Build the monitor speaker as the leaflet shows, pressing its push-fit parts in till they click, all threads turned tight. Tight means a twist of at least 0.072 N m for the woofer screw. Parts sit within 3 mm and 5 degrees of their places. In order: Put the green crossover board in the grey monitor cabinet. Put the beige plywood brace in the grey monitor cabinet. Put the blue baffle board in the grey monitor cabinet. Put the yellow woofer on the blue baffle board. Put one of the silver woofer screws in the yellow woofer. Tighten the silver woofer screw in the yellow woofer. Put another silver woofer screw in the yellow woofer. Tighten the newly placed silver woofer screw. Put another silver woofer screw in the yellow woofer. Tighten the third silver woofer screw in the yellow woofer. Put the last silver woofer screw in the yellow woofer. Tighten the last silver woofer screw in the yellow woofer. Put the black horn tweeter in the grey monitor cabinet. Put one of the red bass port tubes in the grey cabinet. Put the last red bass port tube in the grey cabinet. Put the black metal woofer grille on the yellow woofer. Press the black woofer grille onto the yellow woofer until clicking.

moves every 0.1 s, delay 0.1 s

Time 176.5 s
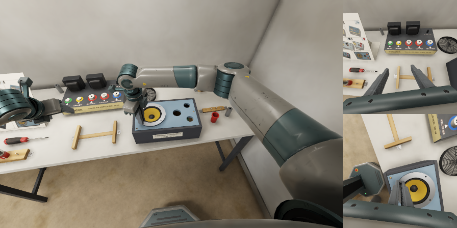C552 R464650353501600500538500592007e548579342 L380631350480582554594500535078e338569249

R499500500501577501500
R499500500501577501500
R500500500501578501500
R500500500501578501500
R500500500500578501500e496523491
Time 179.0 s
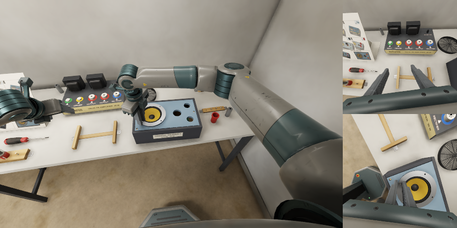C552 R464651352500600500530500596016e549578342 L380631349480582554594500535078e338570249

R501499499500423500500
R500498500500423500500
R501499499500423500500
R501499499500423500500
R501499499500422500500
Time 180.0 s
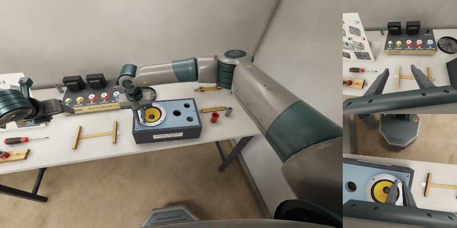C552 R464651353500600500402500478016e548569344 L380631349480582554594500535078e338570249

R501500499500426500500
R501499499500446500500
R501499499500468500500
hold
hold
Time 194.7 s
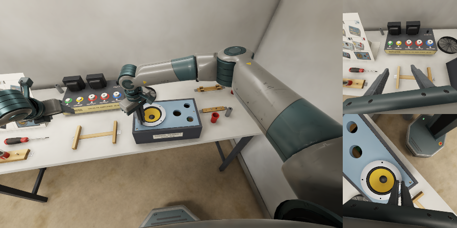C552 R464651353500600500427500432007e548567344 L380631349480582554594500535078e338570249

R501499498500577500500
R501499498500577500500
R500499498500577500500
R500499498500578500500
R500499498500578501500
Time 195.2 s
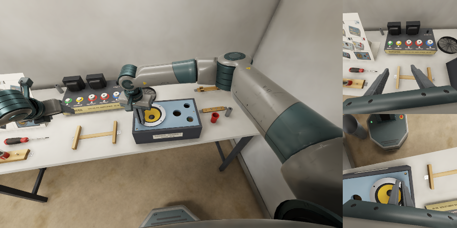C552 R464651353500600500404500528007e548572343 L380631349480582554594500535078e338570249

R500499498500578501500
R499499498500577501500
R499499499500577501500
R499499499501577501500
R499499499501577501500
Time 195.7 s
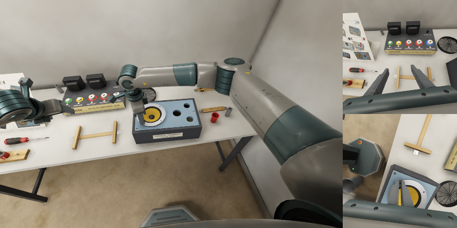C552 R464651353501600500476500597007e548576343 L380631349480582554594500535078e338570249

R499499499501577501500
R499499500501578501500
R499499500501578501500
R499499500501578501500
R499499500501577501500
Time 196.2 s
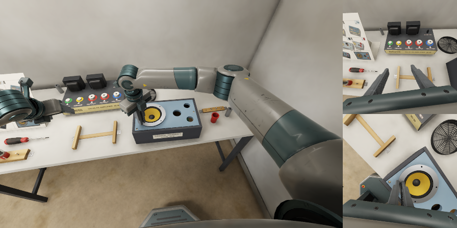C552 R464651352501600500572500569007e548581341 L380631350480582554594500535078e338570249

R499499500501577501500
R500499500501577501500
R500499501501578501500
R500499500500578501500
R500499500500578500500e494522491
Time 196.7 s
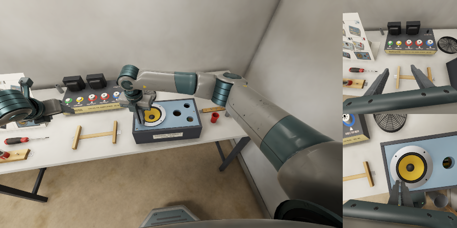C552 R464651352500600500596500472007e548587339 L380631350480582554594500535078e338570249

R500499500500574500500
R500499500500555500500
R500499499501528500510
R500498499501490500509
R501497499500458500500
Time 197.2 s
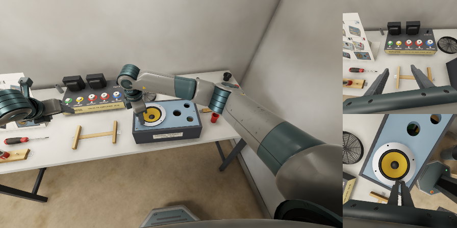C552 R464651353500600500542500409018e547594336 L380631350480582554594500535078e338570249

R501497500500437500500
R502497500500428500500
R502499499500424500500
R501499499500423501500
R501499499499423501500
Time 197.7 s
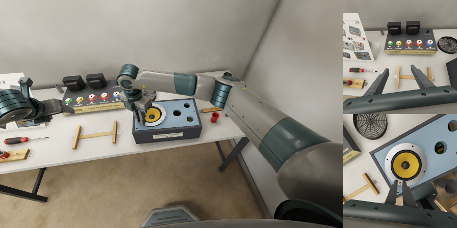C552 R464650353501600500592500460017e548588339 L380631349480582554594500535078e338570249

R501499499500423500500
R501499499500423500500
R501500499500426500500
R501501499500446500500
R502502499500468500500
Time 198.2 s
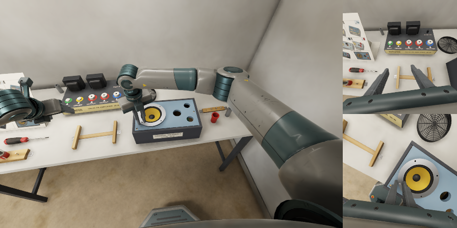C552 R464651352500600500581500559017e548581341 L380631349480582554594500535078e338570249

hold
hold
R501500499
hold
hold
R501500499500500500484
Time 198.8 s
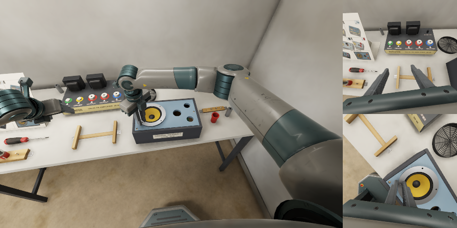C552 R464651353500600500561499579017e549580342 L380631350480582554594500535078e338570249

hold
hold
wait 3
R501501499500513501500
R501501499500535501500
R501501499500557501500
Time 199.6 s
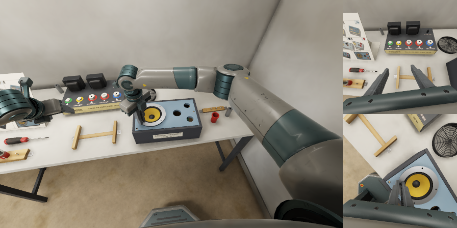C552 R464651353500600500562499578008e548580342 L380631350480582554594500535078e338570249

R501501499500571500500
R501501499500576500500
R500501499500578500500
R500501498500566500500
R500501498500544500500e497515494
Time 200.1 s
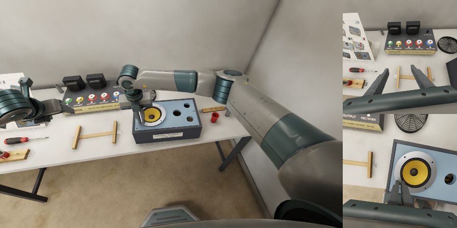C552 R464651353500600500600500504008e548585340 L380631350480582554594500535078e338570249

hold
hold
hold
hold
hold
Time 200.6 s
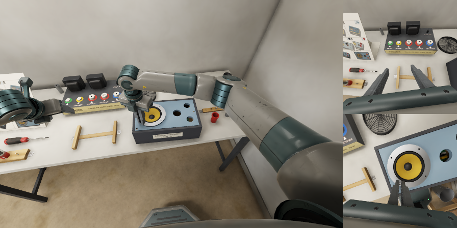C552 R464651353501600500594500467008e548588339 L380631350480582554594500535078e338570249

R500501499500524501500
R500501499500547501500
R500501499500567501500
R500501499500571500500
R500501499500554500500
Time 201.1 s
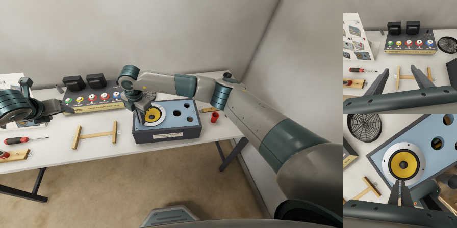C552 R464651353500600500576500435008e548591338 L380631350480582554594500535078e338570249

R500501499500532500500
hold
hold
hold
hold
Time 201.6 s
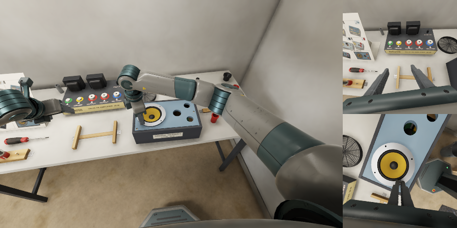C552 R464651353500600500539500408008e547595336 L380631350480582554594500535078e338570249

R500501499500501500510
hold
hold
hold
R501500500
R501498500
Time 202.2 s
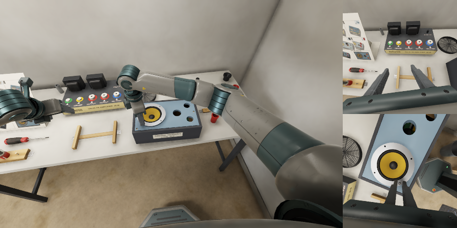C552 R464651353500600500538500407017e547595336 L380631350480582554594500535078e338570249

R501495501500500500504
R505488502500498500500
R511481504500494500500
R522473508501488500500
R533469513500482501500e531473513
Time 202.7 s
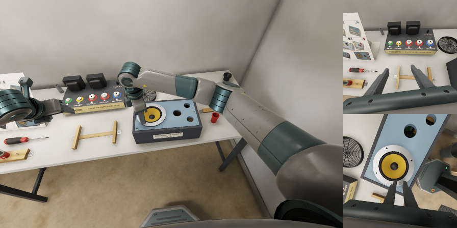C552 R466648353500600500541500409021e548593337 L380631349480582554594500535078e338570249

R546468519500476501500e543465515
R555470523500472500500e551464513
R560472525500468500500
R563476526500466500500
R564480527499465500500
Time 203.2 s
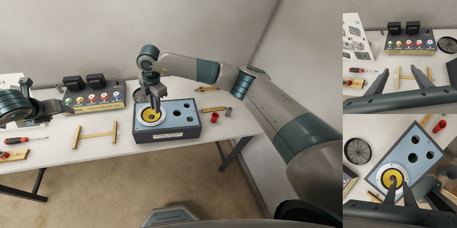C552 R484637362500600501569500428021e564582341 L380631349480582554594500535078e338570249

R566485528500465500500
R567489528500464499500
R568493528500464499500
R567498528500464500500
R567503528500464500500
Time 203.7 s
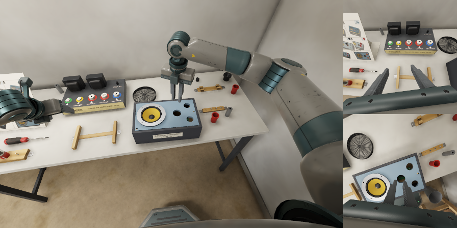C552 R509632373500600500595500468021e585574340 L380631349480582554594500535078e338569249

R567508528500464500500
R566512528500464500500
R563519527500466500500
R559528525500468500500
R554537522501471500500
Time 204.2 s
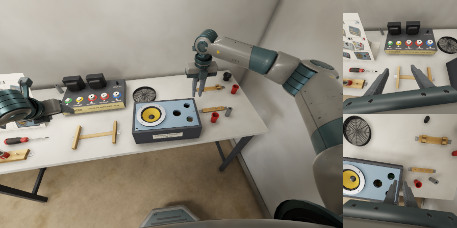C552 R534636384500600499599500515021e602572335 L379631349480582554594500535078e337569249

R550545520501473500500
R547550520501475500500
R545552519501476500500
R541550517501478500500
R537545515501480500500
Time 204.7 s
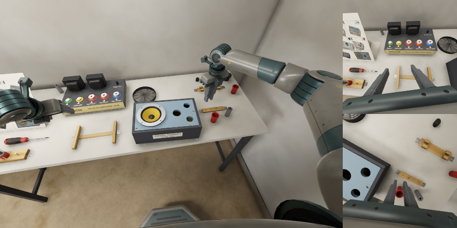C552 R553654393499600499587501549021e610578330 L379631349480582554594500535078e337569249

R529534511501484500500
R521524508501489499500
R512513504
R506506501501497500500
hold
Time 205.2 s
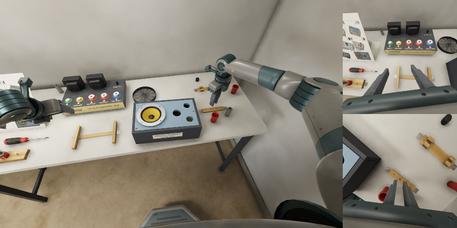C552 R562666397500600500577500564021e610582328 L379631349480582554594500535078e337569249

hold
R500499499500500500500
hold
R500500499
R500503499
R500508499
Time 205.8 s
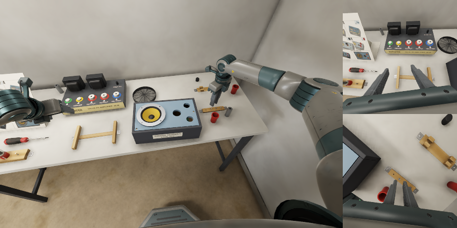C552 R563667397500600500577500564021e611583328 L379631349480582554594500535078e337569249

R499517499
R498523499
R498526499
R498524499
R499519499
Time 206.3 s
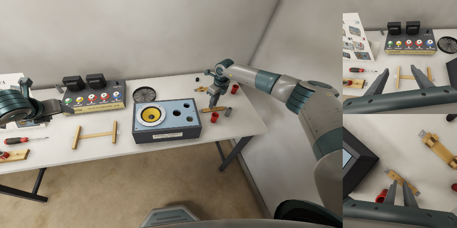C552 R562673397500600500577500564021e609586328 L379631349480582554594500535078e337569249

R500513499
hold
hold
hold
R500499499500500500479
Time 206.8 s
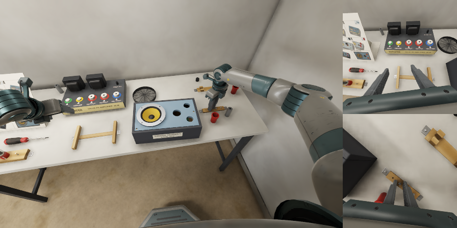C552 R562679397500600500577500564021e607589328 L379631349480582554594500535078e337569249

hold
hold
R501499499
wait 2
R501498499
R500496499
R500490499
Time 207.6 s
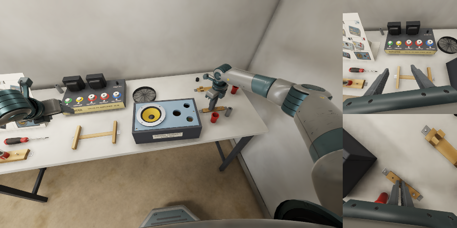C552 R562679397500600500577500564008e607589328 L379631349480582554594500535078e337569249

R500484499500499500500
R497474498500495500500
R493464497500490500500
R485453496500481500500
R478445494500473500500
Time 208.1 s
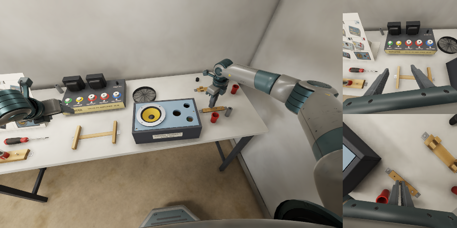C552 R560670396500600500573500569008e609585328 L379631349480582554594500535078e337569249

R471440492500465500500
R468437491499461500500
R466438490499458500500
R464440490499455500500
R460448489499451500500
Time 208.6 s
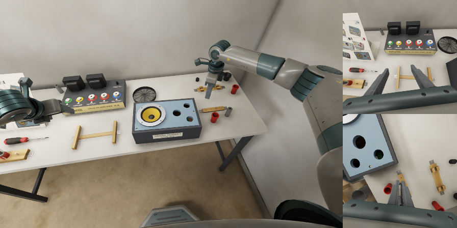C552 R549647394500600500532500595008e608575331 L379631349480582554594500535078e337569249

R457457488500447500500
R453468487500442500500
R450477487500438500500
R448485486499436500500
R447491486499434500500
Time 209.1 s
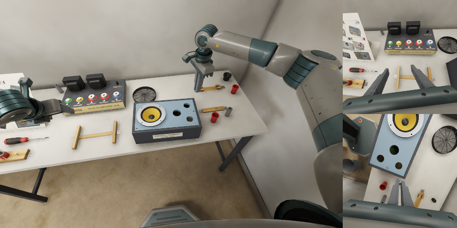C552 R531633390500600500458500591008e600566337 L379631349480582554594500535078e337569249

R446498486500434500500
R446503486500433501500
R446508486500434501500
R447513486500433501500
R447519486500433500500
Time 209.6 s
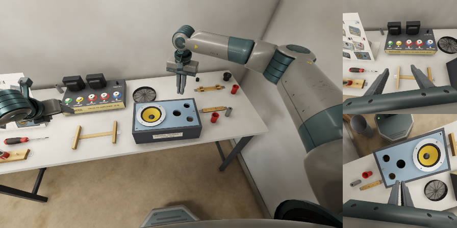C552 R510633385500600500403500524008e586565342 L379631349480582554594500535078e338569249

R447523486500434500500
R450525487501438500500
R456525488501444501500
R466520490501456501500
R477514493500469501500
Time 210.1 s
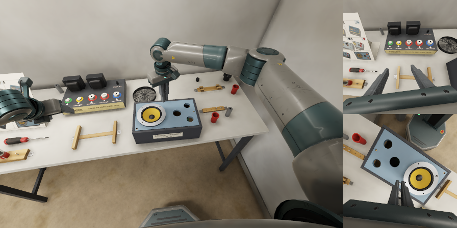C552 R490642380500600500418500443008e569568344 L380631349480582554594500535078e338569249

R487507496500482500500
R494503498
hold
hold
hold
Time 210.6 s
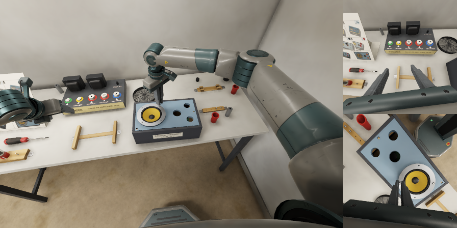C552 R485645379500600500432500427008e563570344 L380631349480582554594500535078e338570249

hold
R502500498
R502502498
R502506498
R502508499
R501510499
R501509499
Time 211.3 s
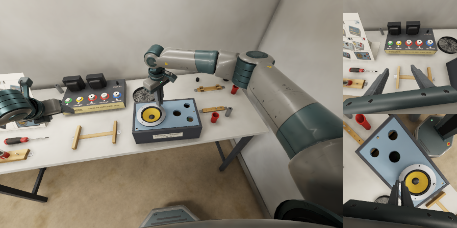C552 R485647378501600500432500427008e563571344 L380631349480582554594500535078e338569249

R501507498
R501504499
hold
hold
hold
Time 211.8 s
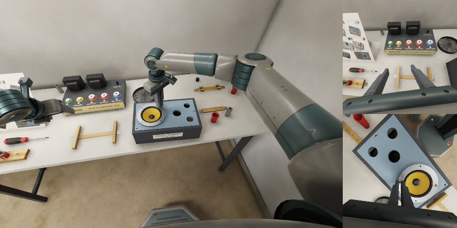C552 R485650378500600500432500427008e563572344 L380631349480582554594500535078e338569249

R501502499
R501504499
hold
R501502499500504501500
R501501498500523501500
R501501498500546501500
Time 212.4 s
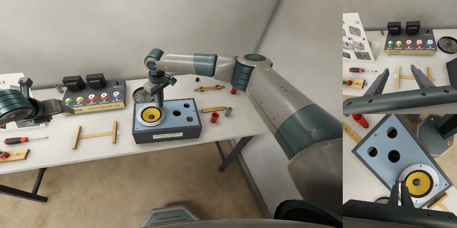C552 R485651379500600500430500428008e562573344 L380631349480582554594500535078e338570249

R501501498500564500500
R501501498500573500500
R501500498500576500500
R501500498500578500500
R500500498500578500500
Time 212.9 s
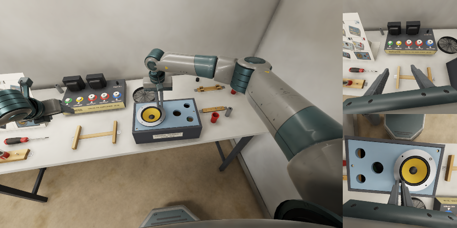C552 R485651379500600500400500506008e563575343 L380631349480582554594500535078e338570249

R500500498500578500500
R500500498500578501500
R500500498500578501500
R500500498500578501500
R500500499500578501500
